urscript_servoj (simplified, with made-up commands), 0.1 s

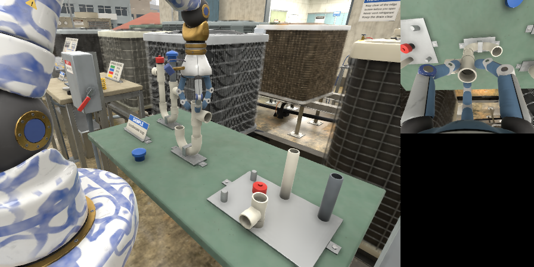R joints -27 27 -25 97 11 60 -48, 522 59 199, -2 -3 -100, 69 73 -4, 34, tips 0 -24 146, 22 12 146, -22 13 146. Torso joints 542. Base. Camera 12 -348 413, 72 55 -43, 61 -79 1
servoj([-0.4731, 0.4774, -0.4400, 1.6855, 0.1965, 1.0500, -0.8400])
rq_move(194)
set_thumb([0.000, -0.024, 0.146])
set_index([0.022, 0.012, 0.146])
set_middle([-0.022, 0.013, 0.146])
set_torso([0.542])
set_base([0.000, 0.000, 0.0000])

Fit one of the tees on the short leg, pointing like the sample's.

servoj([-0.4759, 0.4548, -0.4436, 1.6602, 0.1834, 1.0943, -0.8310])
rq_move(153)
set_thumb([0.000, -0.036, 0.146])
set_index([0.032, 0.019, 0.146])
set_middle([-0.032, 0.019, 0.146])
set_base([0.000, 0.000, -0.0001])
